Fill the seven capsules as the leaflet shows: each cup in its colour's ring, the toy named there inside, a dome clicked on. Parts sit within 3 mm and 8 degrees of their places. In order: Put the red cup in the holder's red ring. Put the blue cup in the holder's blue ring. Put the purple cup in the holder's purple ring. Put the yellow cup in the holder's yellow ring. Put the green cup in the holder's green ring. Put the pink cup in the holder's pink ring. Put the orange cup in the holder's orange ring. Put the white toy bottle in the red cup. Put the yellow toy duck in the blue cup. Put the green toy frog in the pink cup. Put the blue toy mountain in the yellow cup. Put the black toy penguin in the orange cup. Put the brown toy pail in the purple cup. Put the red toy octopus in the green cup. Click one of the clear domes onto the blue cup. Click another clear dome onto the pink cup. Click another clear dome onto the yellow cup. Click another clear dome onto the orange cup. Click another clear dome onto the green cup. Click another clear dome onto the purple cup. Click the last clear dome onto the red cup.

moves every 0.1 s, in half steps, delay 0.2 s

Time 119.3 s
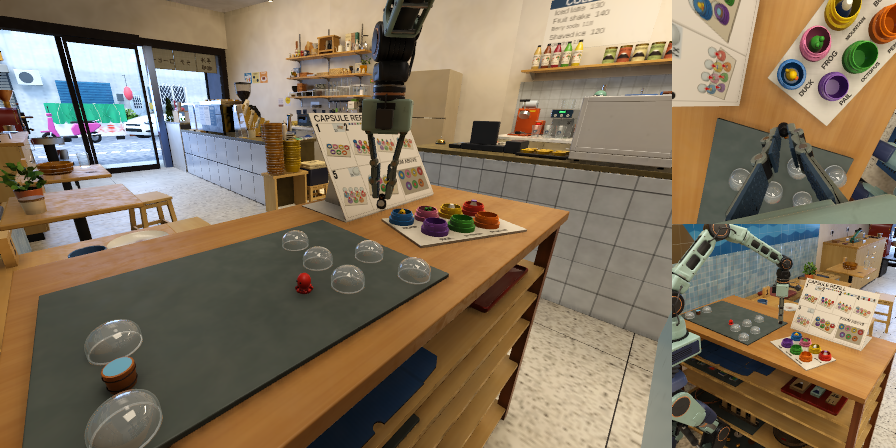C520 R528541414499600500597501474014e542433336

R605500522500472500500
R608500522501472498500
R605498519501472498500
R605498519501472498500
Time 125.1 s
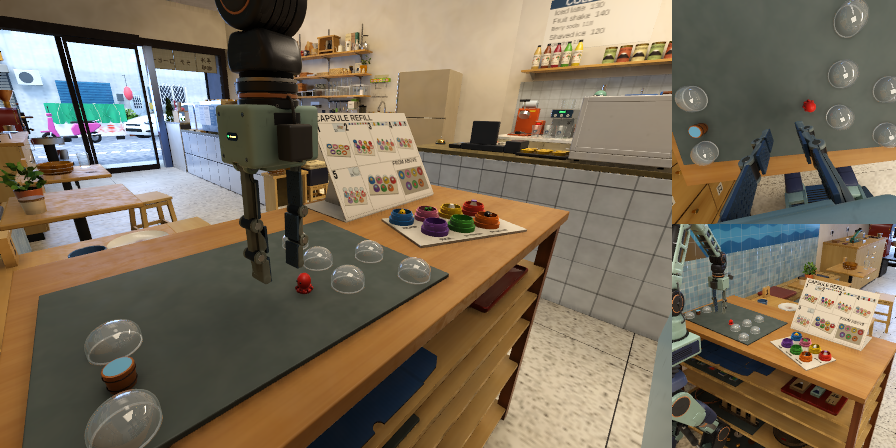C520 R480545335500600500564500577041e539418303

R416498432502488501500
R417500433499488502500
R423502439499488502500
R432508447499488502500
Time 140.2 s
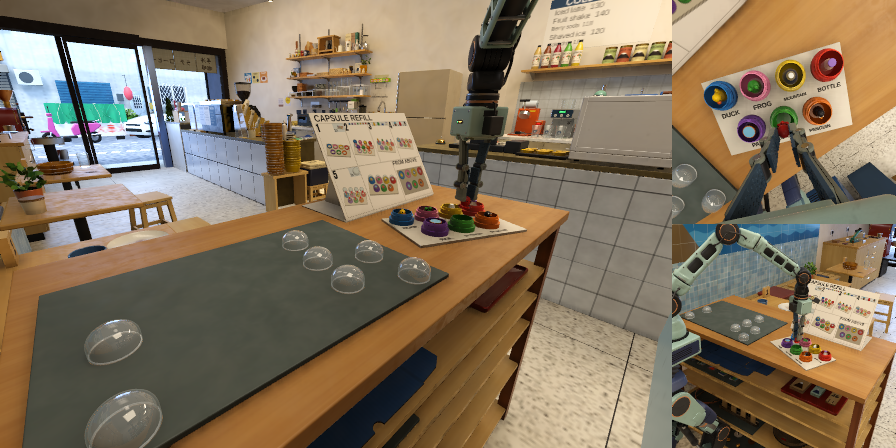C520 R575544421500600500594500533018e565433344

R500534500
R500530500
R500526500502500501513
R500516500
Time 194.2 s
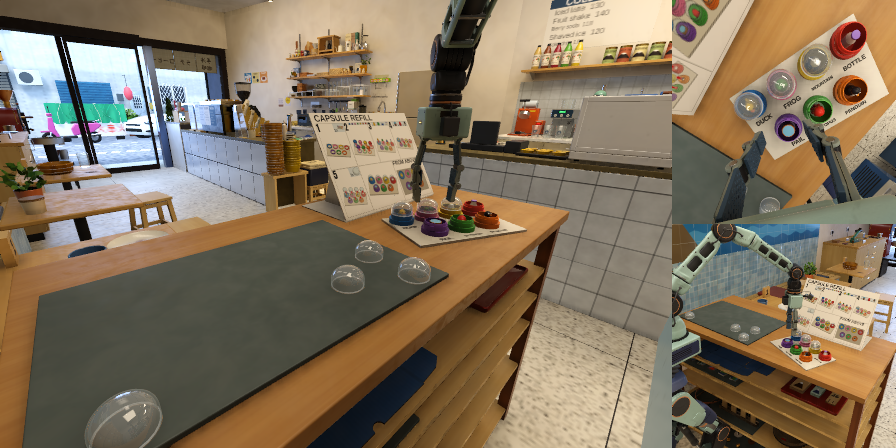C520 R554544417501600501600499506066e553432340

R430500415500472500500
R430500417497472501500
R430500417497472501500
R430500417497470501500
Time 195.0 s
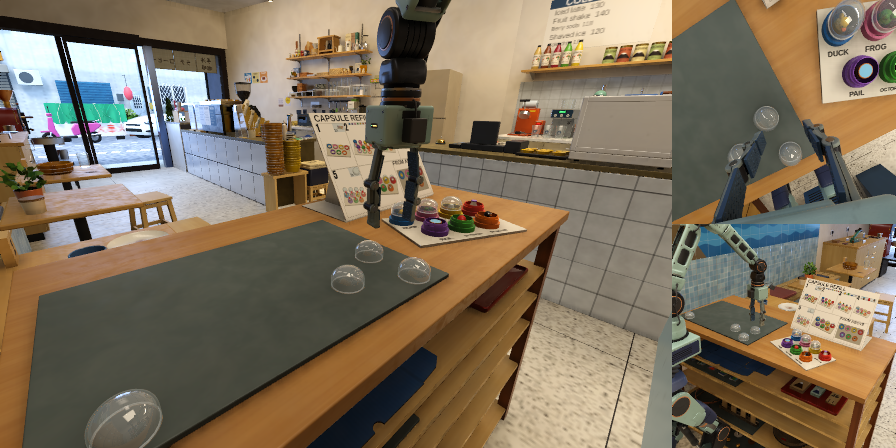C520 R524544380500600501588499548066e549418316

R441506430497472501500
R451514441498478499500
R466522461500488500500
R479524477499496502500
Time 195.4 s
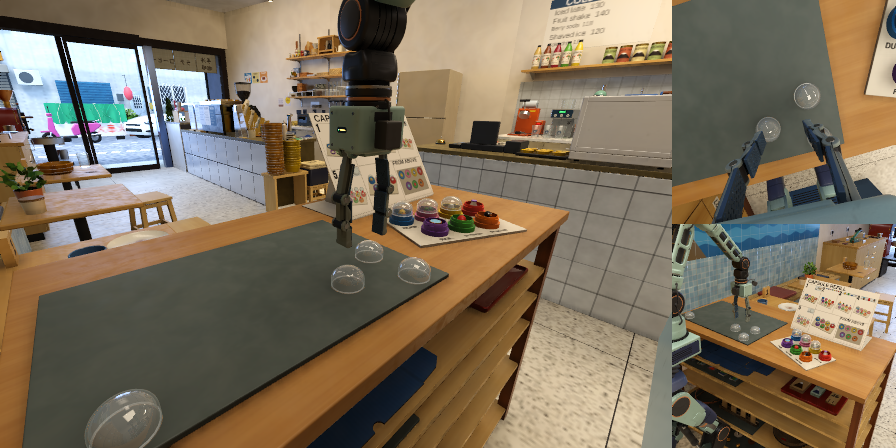C520 R510545362500600500575499566066e548416309

R492514490
R498504499
R500500500
hold
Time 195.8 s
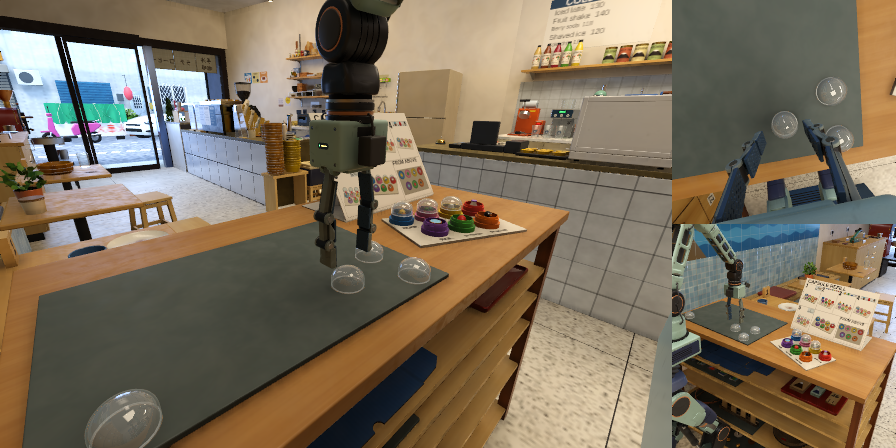C520 R505549356500600500571499570066e545417308

hold
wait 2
R500504500500506500500
R503510499500512500500
R503518499500516500500
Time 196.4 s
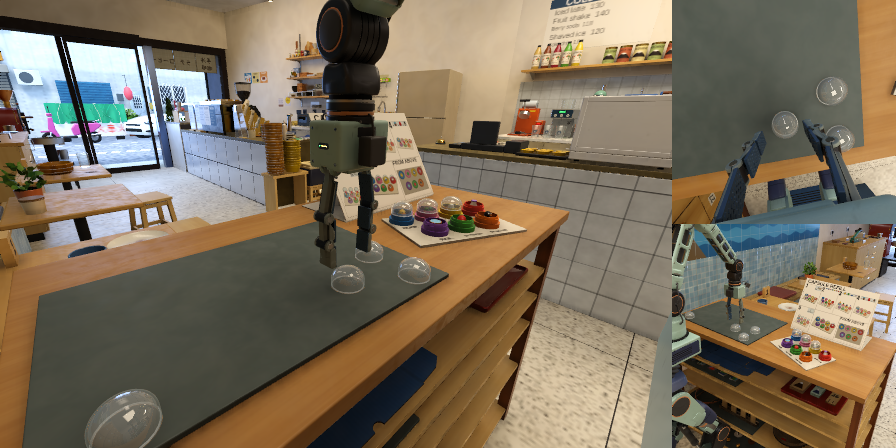C520 R505549356500600500571500570066e545417309

R503524499500516500500
R500534500500510500500
R501540498
R500536500
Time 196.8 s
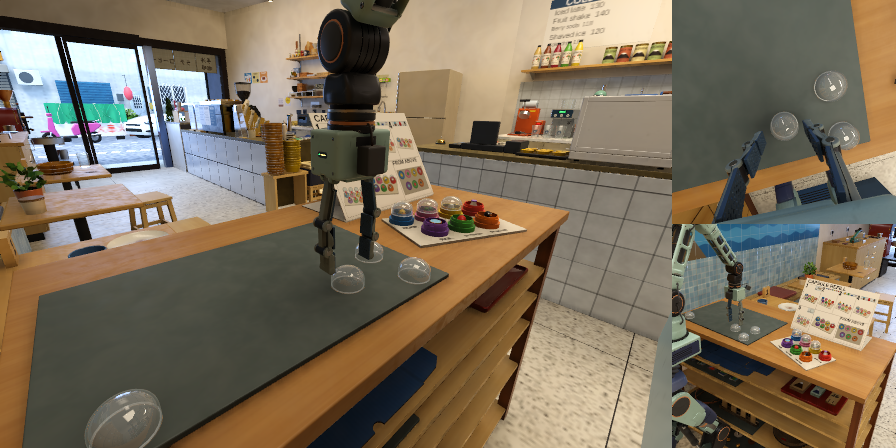C520 R506552356500600500578500562066e543418310

R500528500
R500514500
hold
hold
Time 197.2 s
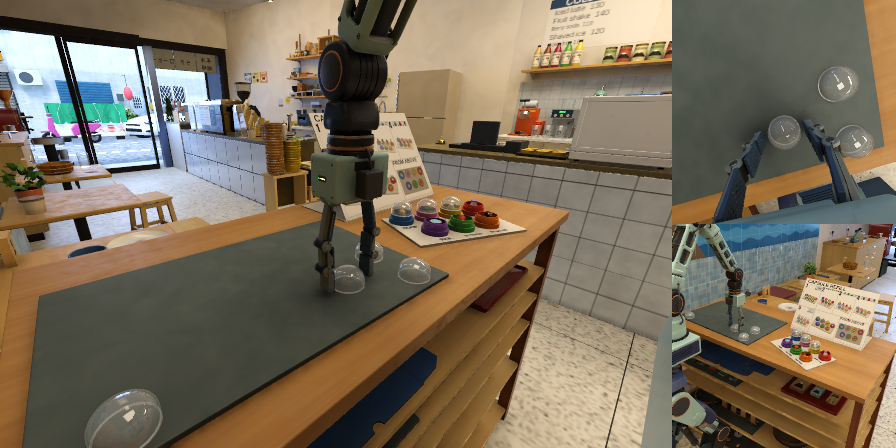C520 R506560356500600500579500561066e539421313

R500500500500500500482
hold
hold
hold
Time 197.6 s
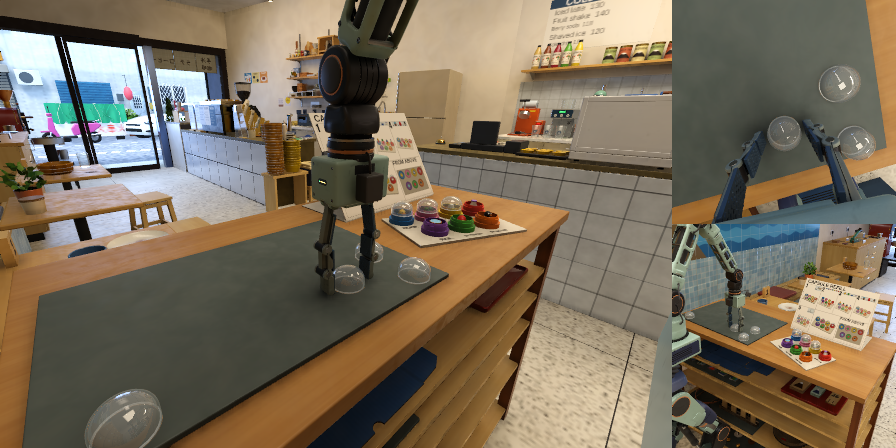C520 R506561356500600500579500561065e539421314

hold
R500500500500500500495
hold
hold
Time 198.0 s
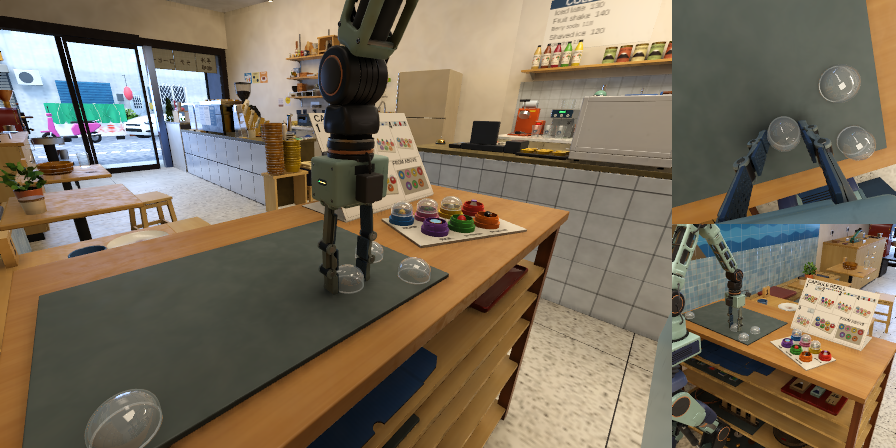C520 R506561356500600500579500561051e539421314

R500474500
R503446502
R518426512
R535422526500504500500
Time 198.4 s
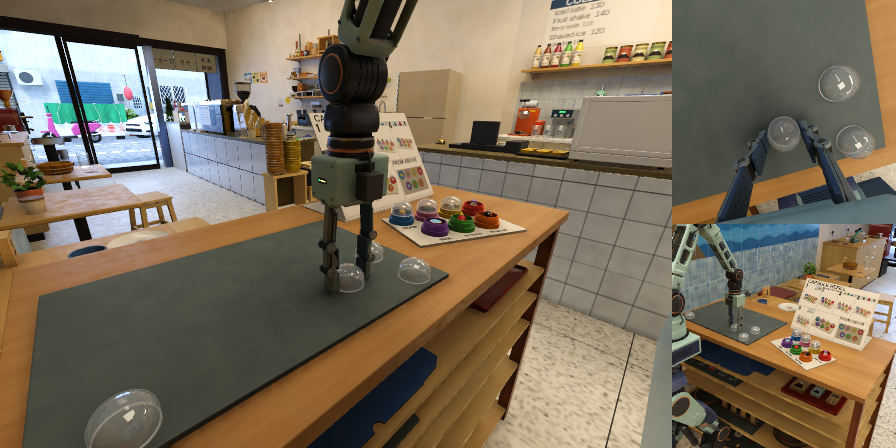C520 R506559356500600500579500561051e540420313

R555440544500516500500
R570468557498528499500
R581490566498530499500
R586498569500528500500
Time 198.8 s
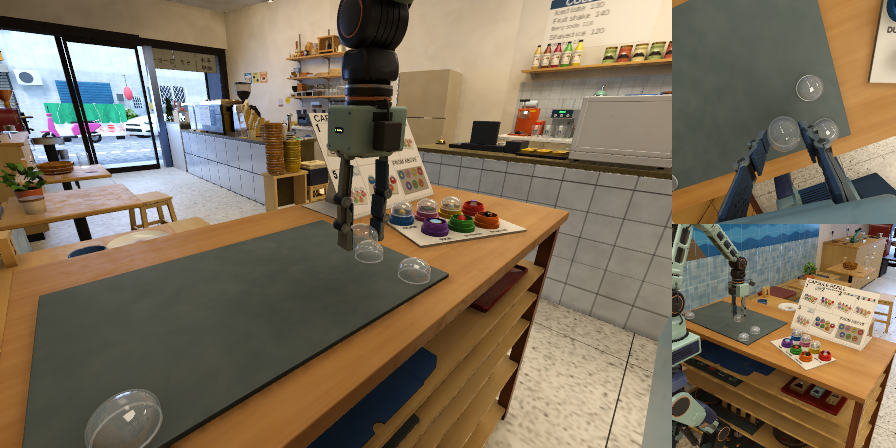C520 R513543361499600501582500557051e550415307

R589500569501526498500
R589500569501526498500
R586502569501526498500
R586500569501526498500
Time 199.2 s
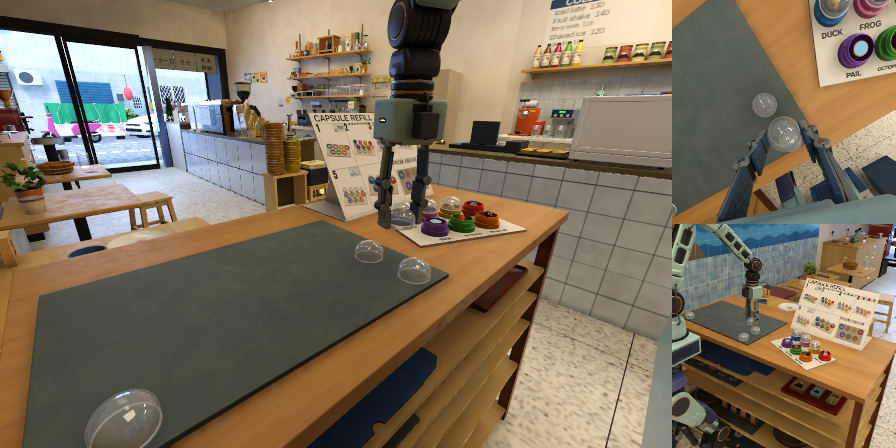C520 R531542377500600499593501538051e554416313

R587500568501526498500e506518542
R589500569503526499500e507520543
R587500568502526501500
R587500568500526500500
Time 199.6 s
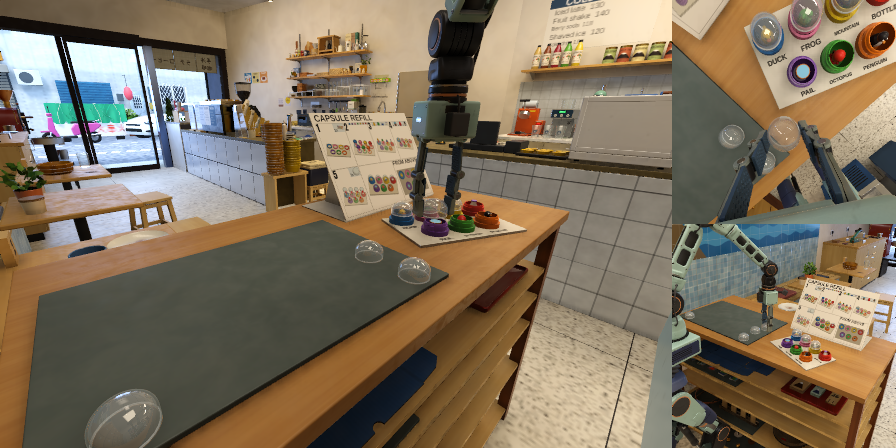C520 R550542392500600499598500519051e555419322

R586500569501526498500
R586500569501526498500
R589500569503526499500
R584502565503528499500
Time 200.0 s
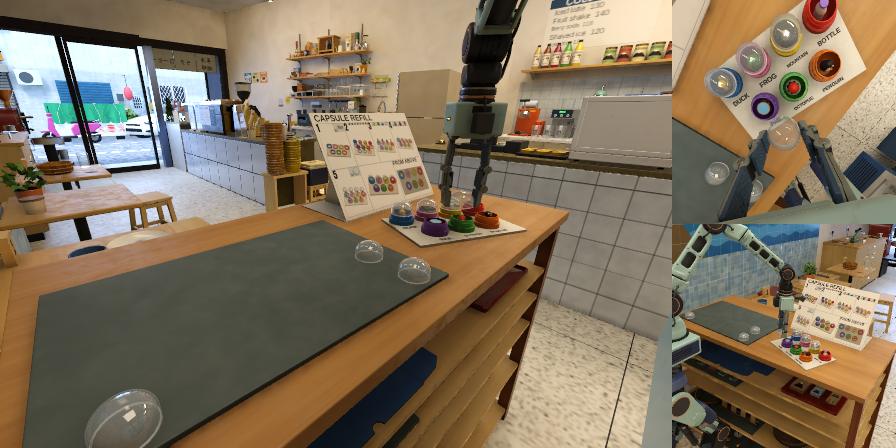C520 R568542407500600499600500499051e559426334

R577506561503526499500
R564514552501522498500
R546520536501514498500
R526522522
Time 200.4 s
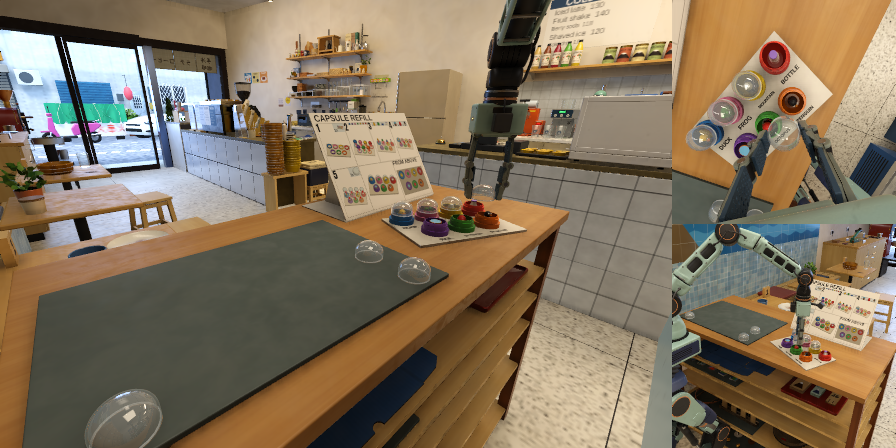C520 R586543422500600500598500479051e565435346

R511514509
hold
hold
hold
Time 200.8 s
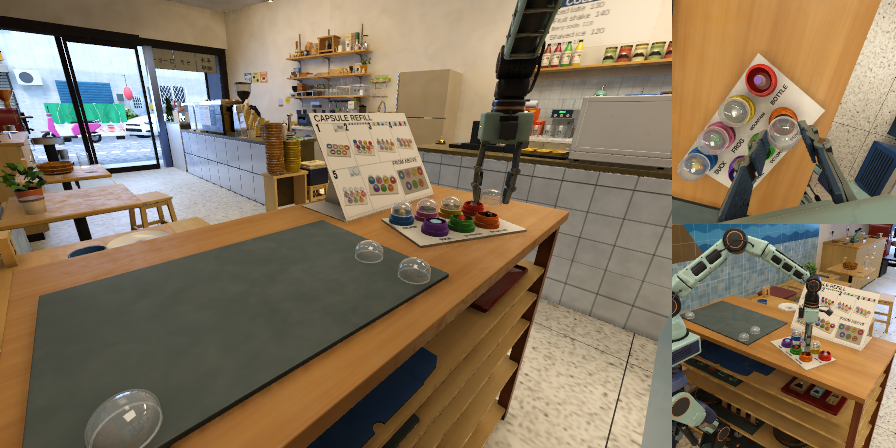C520 R593547428500600500596500473051e568440351

hold
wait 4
R500516500
R501530503
R501534503
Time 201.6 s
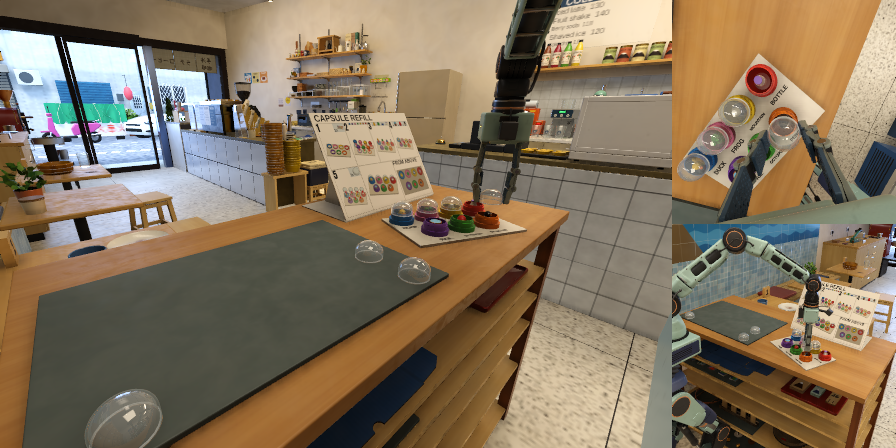C520 R593546428500600500596500473051e568440351

R499530502
R500522500
R500516500500500500510
R498510499
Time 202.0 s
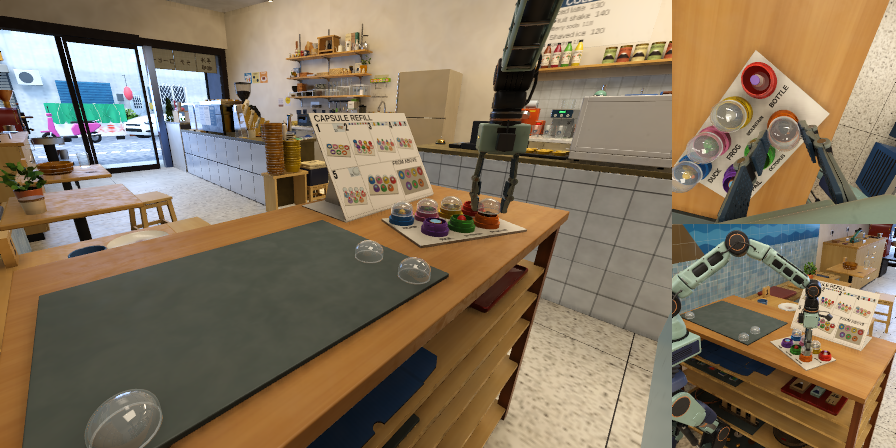C520 R593553428500600500596500473051e568443354

hold
hold
hold
R500498500502500501490
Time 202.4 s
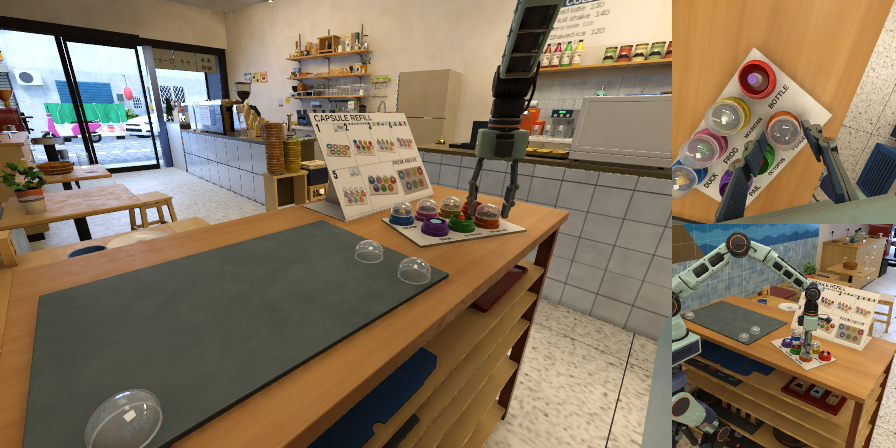C520 R593556428500600500596500473061e568444354

hold
R502500501500500500500
hold
hold
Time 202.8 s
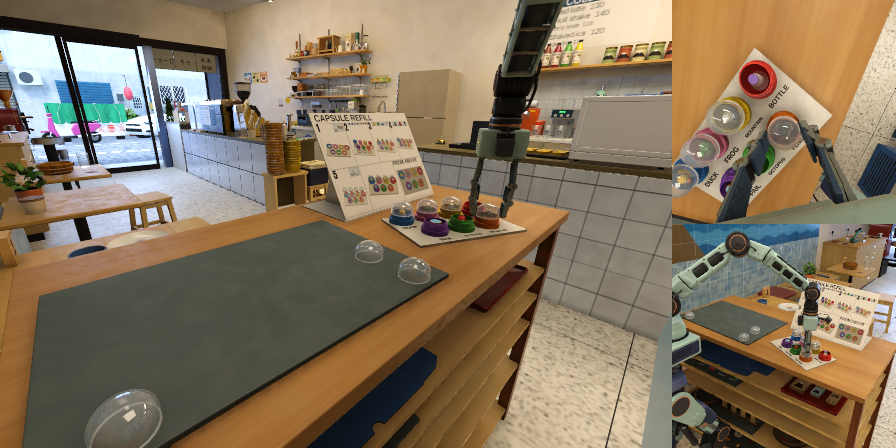C520 R593555428500600501596500473053e568444354

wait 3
R500502500
hold
hold
R500502500500500500508
hold
hold
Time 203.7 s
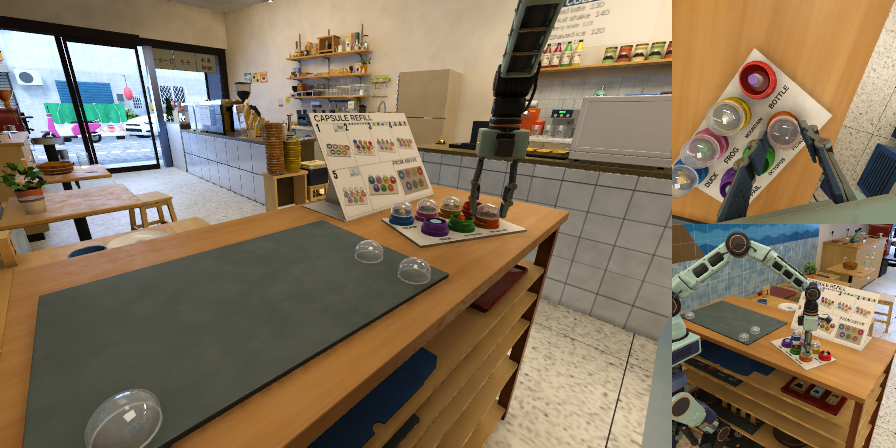C520 R593555428500600500596500473052e568444354

hold
R500492500
R500480500
R500468500
R498462499
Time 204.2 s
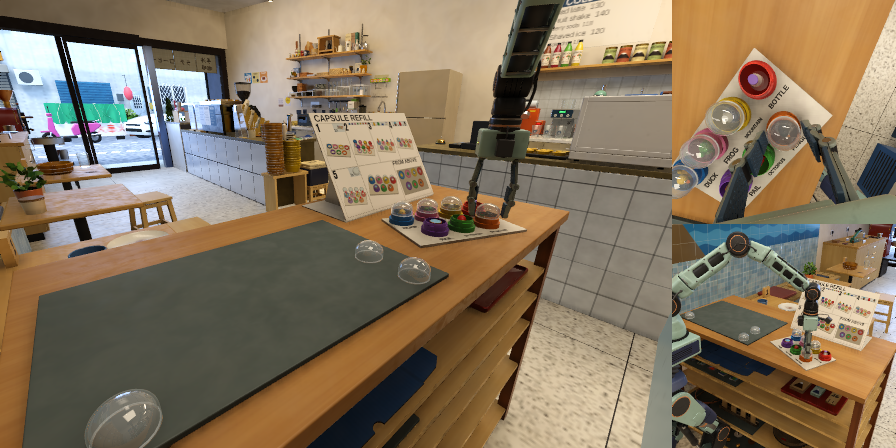C520 R593555428500600500596500473060e568444354

R500470500
R500486500
hold
hold
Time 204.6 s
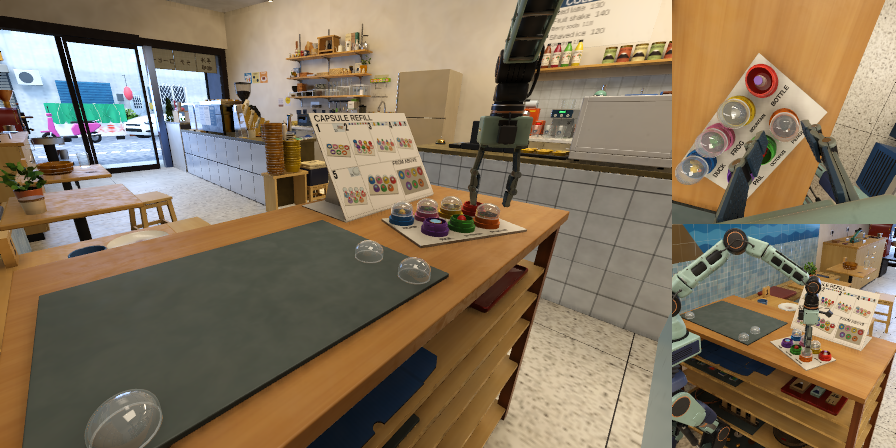C520 R593548428500600501596500473060e568441352

R500500500500500500460
R502500501500500500460
R502500501500500500460
hold
hold
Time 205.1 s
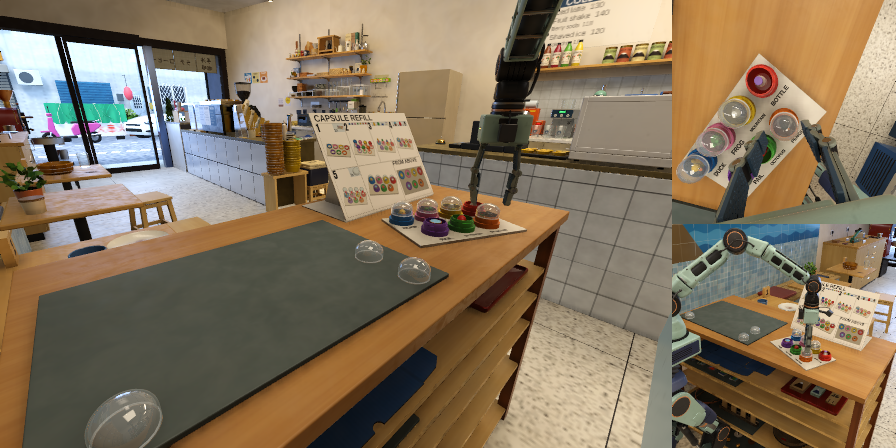C520 R593548428500600500596500473060e568441352

hold
R500500500500500500460
R500500500500500500469
hold
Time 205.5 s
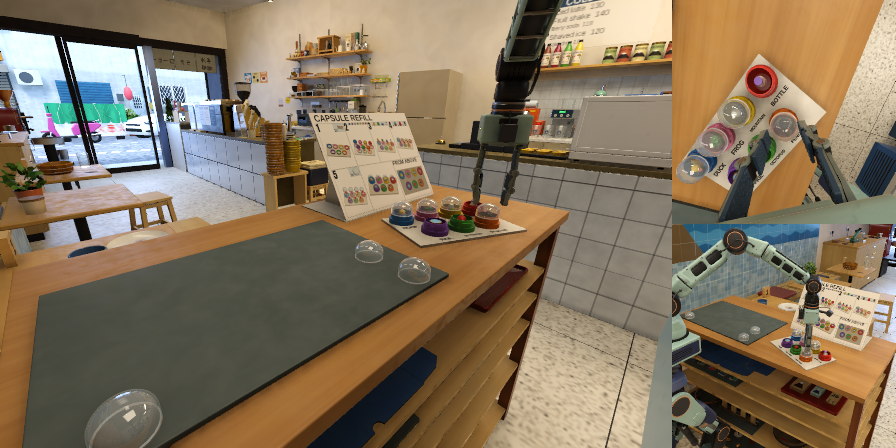C520 R593548428500600500596500473043e568441352

hold
R500504500
R500512500
R498520499
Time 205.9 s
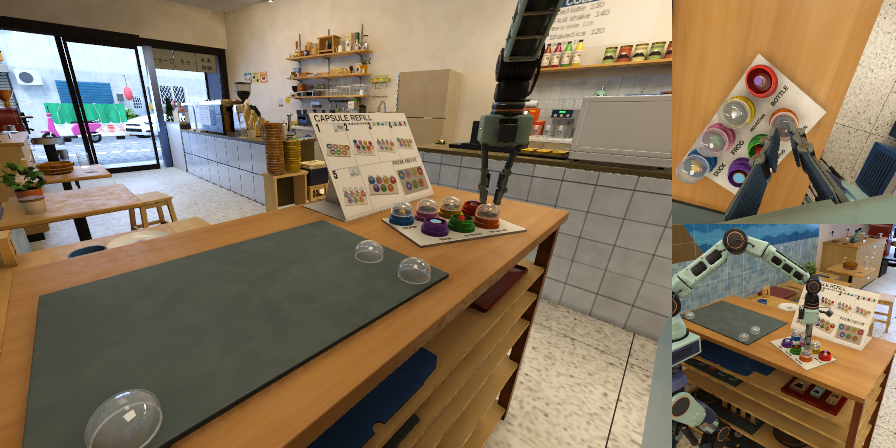C520 R593548428500600500596500473018e568441352

R498524499
R498532499
R498538499
R498540499
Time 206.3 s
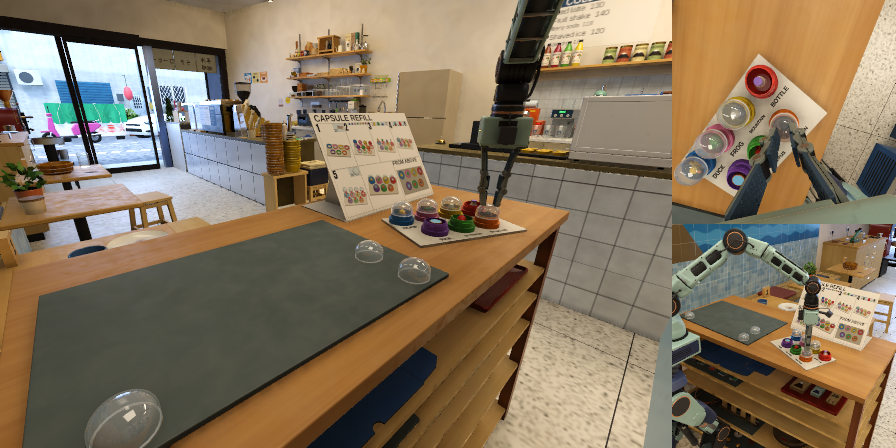C520 R593549428500600501596500473018e568441352

hold
R498530499497500501497
R498514499497500501508
R498502499497500501490
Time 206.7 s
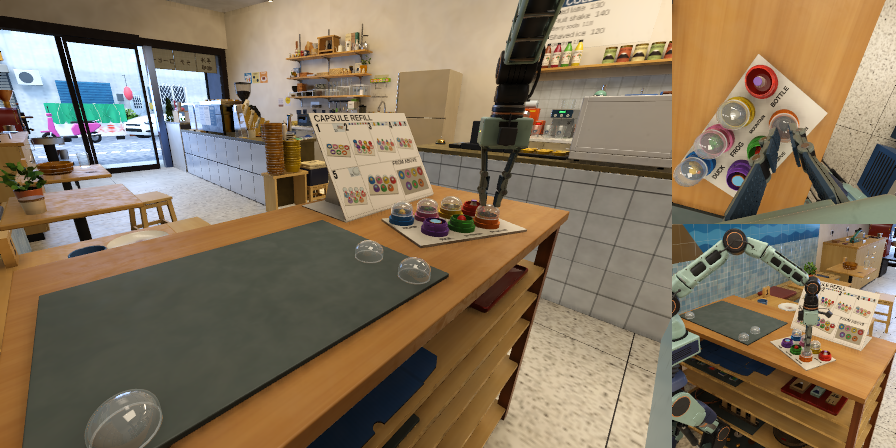C520 R593549428500600502596500473019e568442352

R498494499
R500492500499500502540
R500494500500500500540
R500498500500500500540
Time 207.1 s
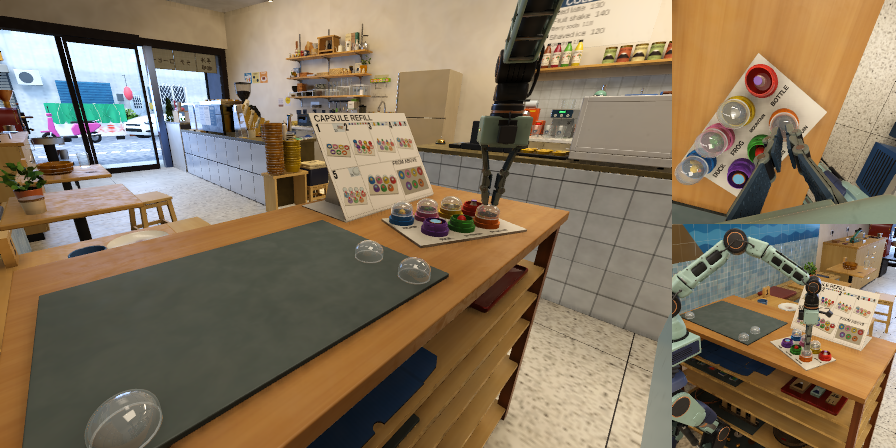C520 R593548428500600500596500473006e568441352

R500500500500500500540
R500500500500500500533
R500500500
hold
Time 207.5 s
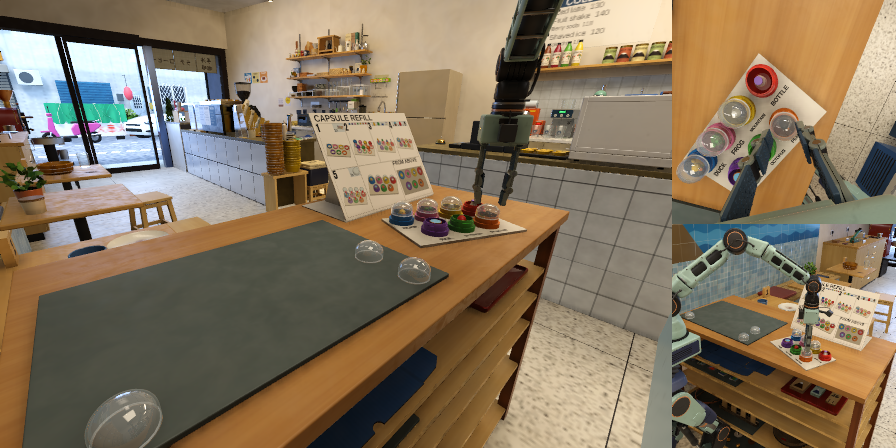C520 R593548428500600500596500473049e569441352

hold
R500510500
R500526500
R500534500
R500530500
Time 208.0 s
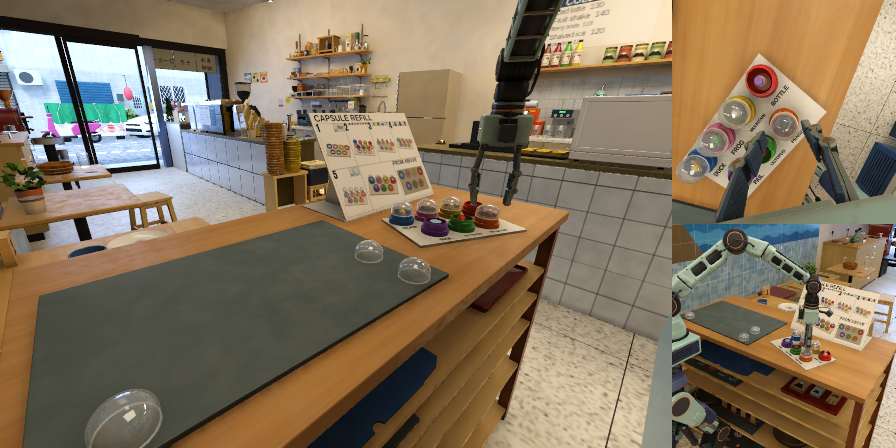C520 R593548428500600500596500473061e568441352

R500520500
R500514500
hold
hold
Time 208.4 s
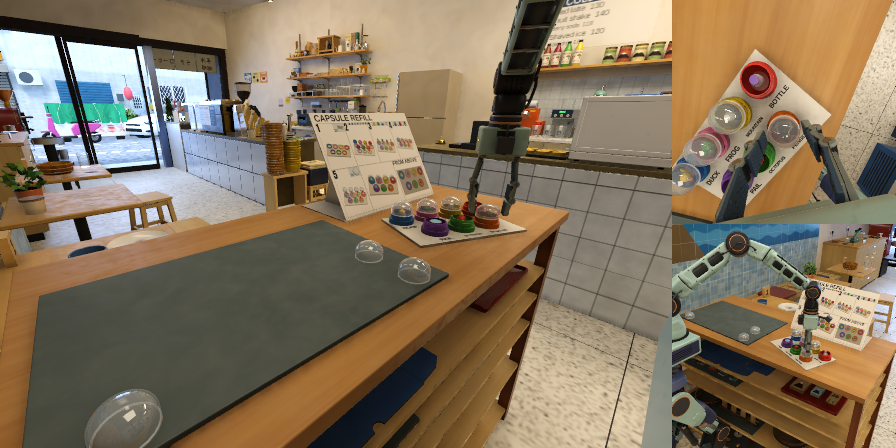C520 R593554428500600500596500473061e569443354

R500500500500500500490
hold
hold
hold
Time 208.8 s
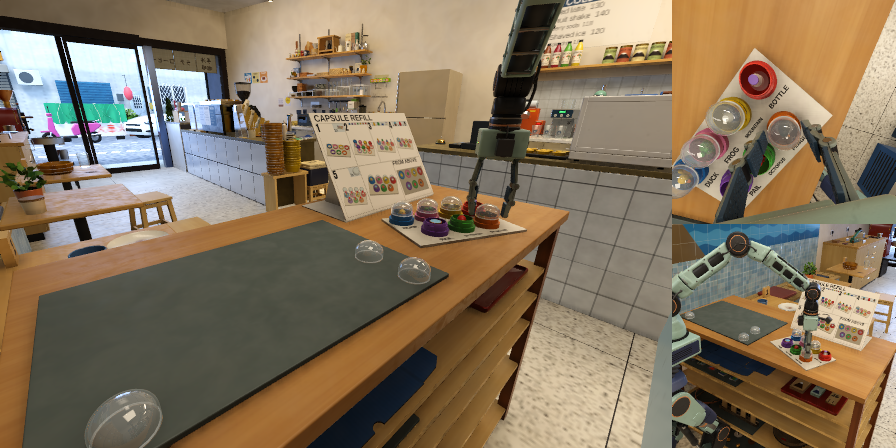C520 R593555428500600500596500473061e569444354

R500498500
R500494500
R500490500
hold
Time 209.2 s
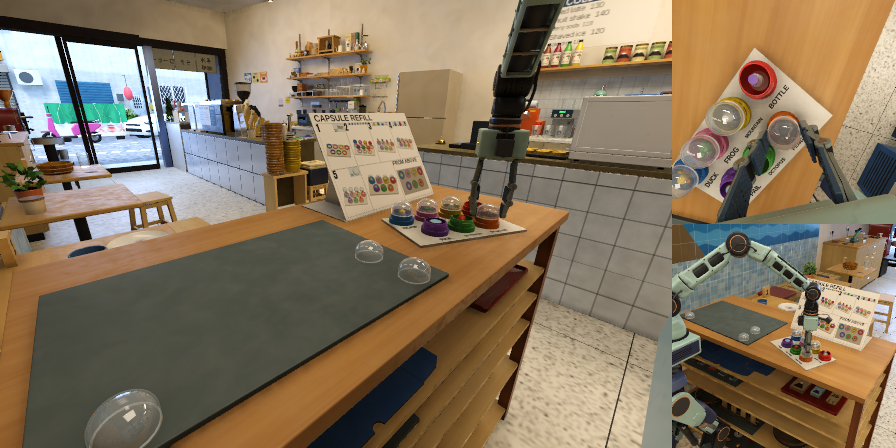C520 R593555428500600500596500473052e569444354

hold
hold
hold
hold
R498504499
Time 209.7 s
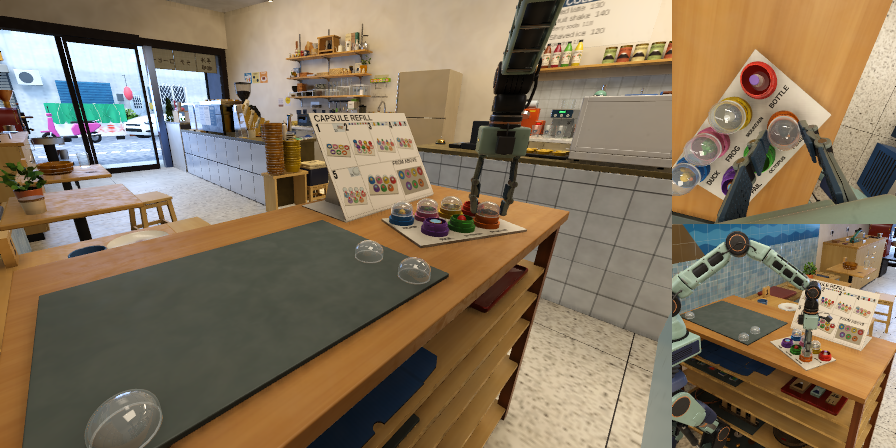C520 R593554428500600500596500473052e569443354

R498508499500500500509
R498508499
hold
hold
hold
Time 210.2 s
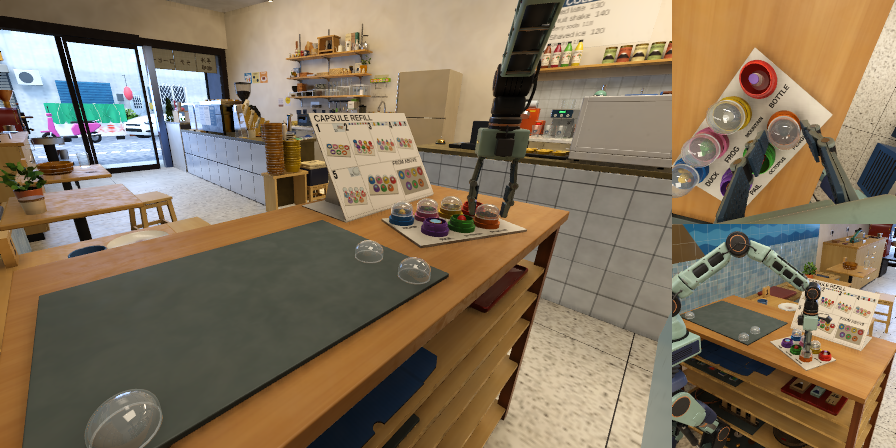C520 R593555428500600500596500473061e569444354

hold
R500476500
R497452498500500500505
R479448477500494500500
R458458455500488500500e472452455
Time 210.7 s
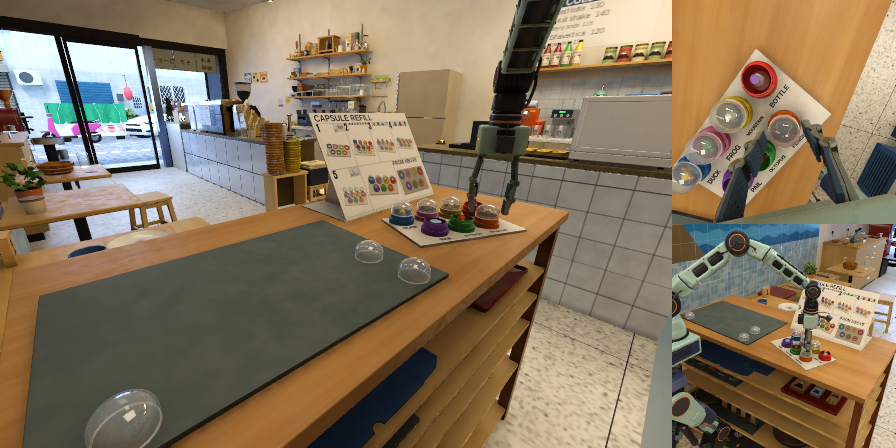C520 R593552428500600500596500473062e569443353

R442474440500480500500
R435488432500472500500
R432498426498470499500
R428500421498470499500
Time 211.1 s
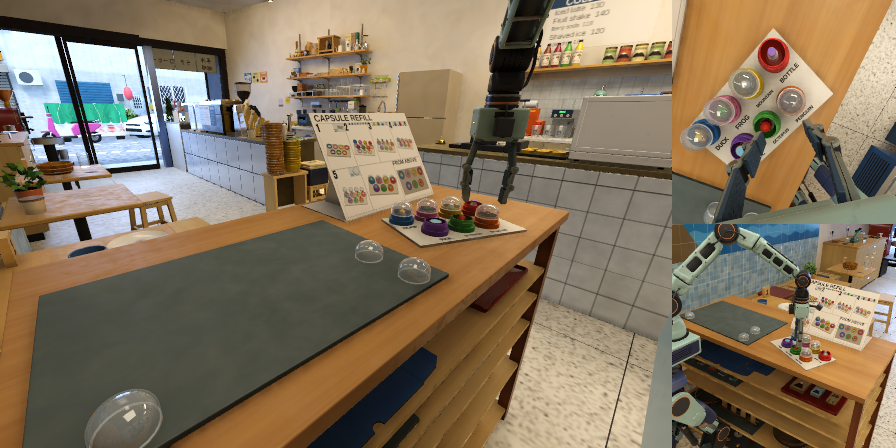C520 R583544417500600501599500484066e564433344

R427500422497472501500
R427500422497472501500
R427500425498472499500
R426500424500472500500
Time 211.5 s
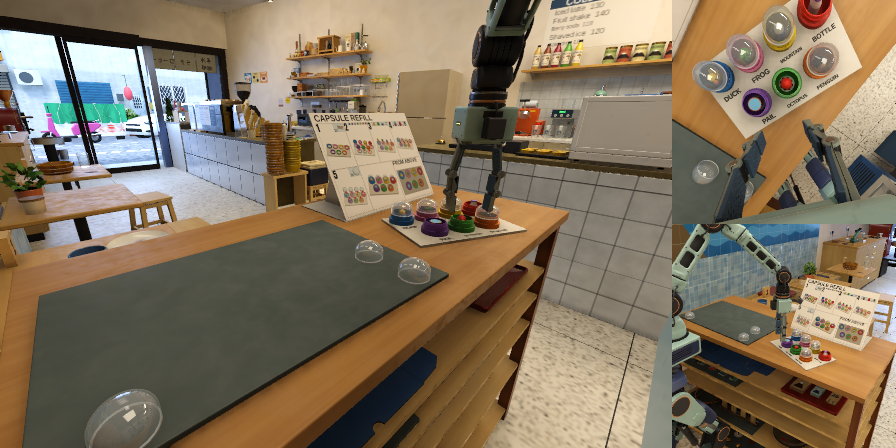C520 R568544400500600501600500507066e560423330

R425500421499474502500
R428500421497474501500
R428502423497470501500
R429504426497470501500
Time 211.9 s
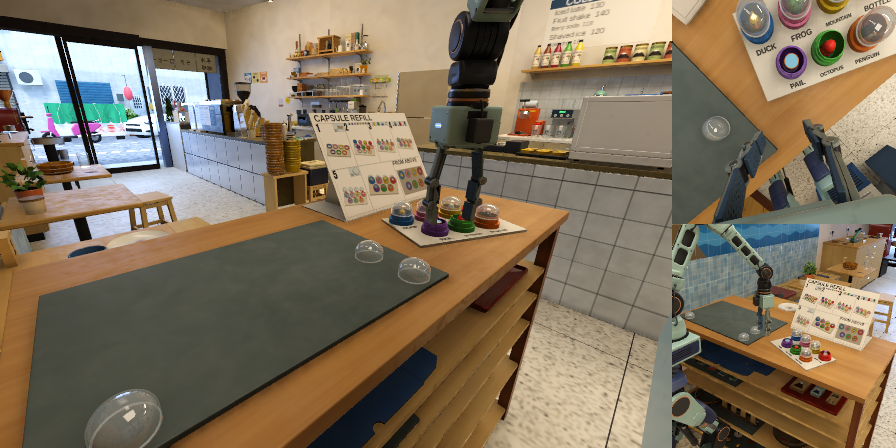C520 R552544383500600501596500527066e558416318

R438508435497474501500
R451512448500480500500
R467520466
R480522479499496502500
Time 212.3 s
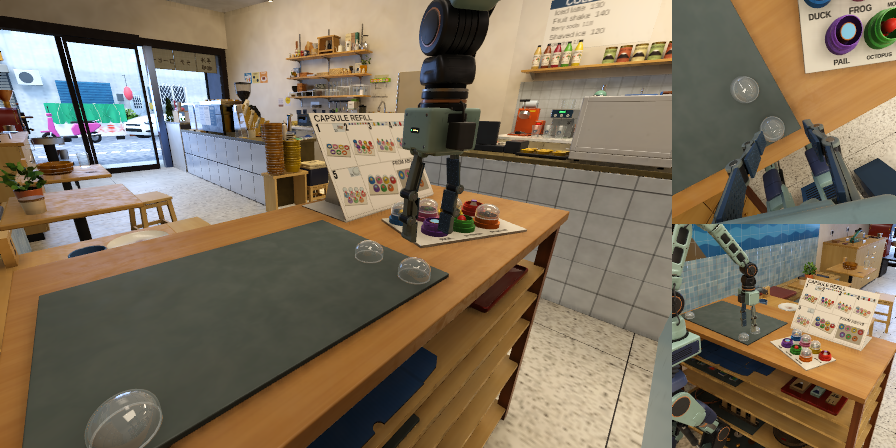C520 R538545367500600501588499547066e558413309

R491514492
R498506496
hold
hold
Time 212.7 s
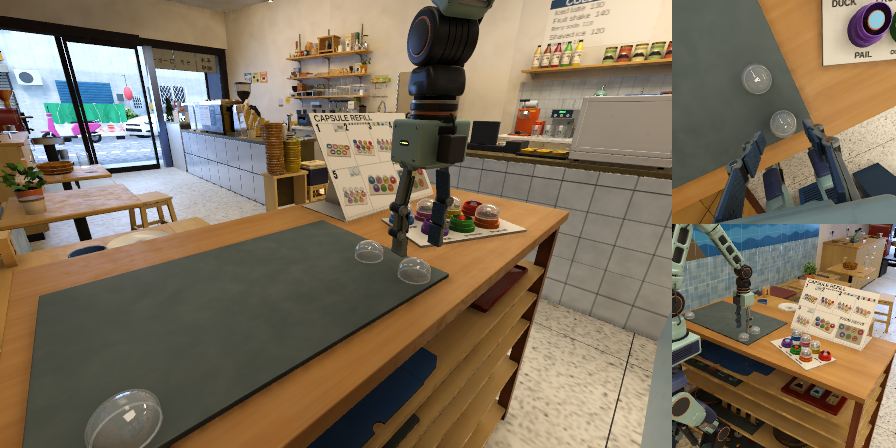C520 R534549363500600501587500550066e556413308

hold
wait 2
R499516502500506500500
R499532502498508499500
R499542502498506499500
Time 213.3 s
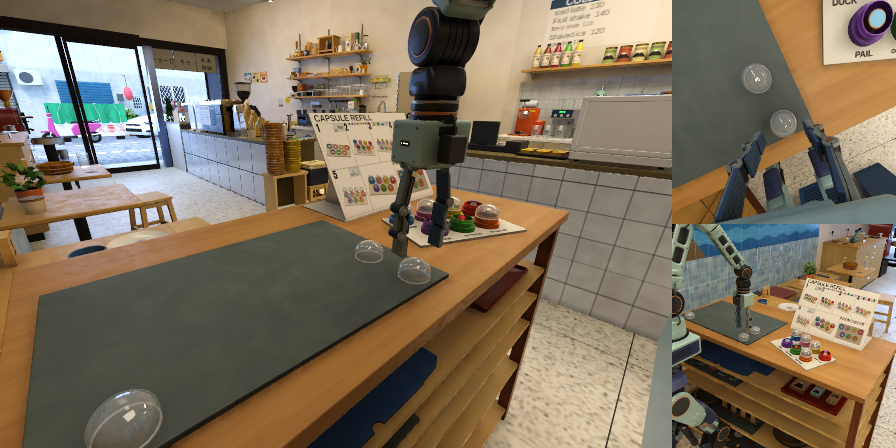C520 R534549363500600500587500550066e556413308

R499542502
R501538498
R498528499
hold
